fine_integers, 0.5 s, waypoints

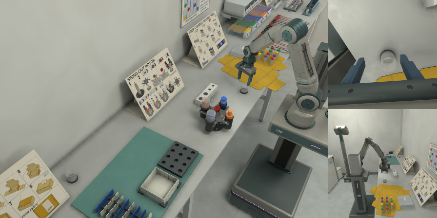R -59 -396 926, 0 -1 -100, -33 -94 1, 70. Base. Camera 1440 39 2083, -59 -42 -69, -57 82 -1
-5890,-39599,92619,30896,-5266,1,7050,0,0,0

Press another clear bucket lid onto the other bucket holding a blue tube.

-11245,-39406,89084,30800,-6051,-130,7050,2,-1,2
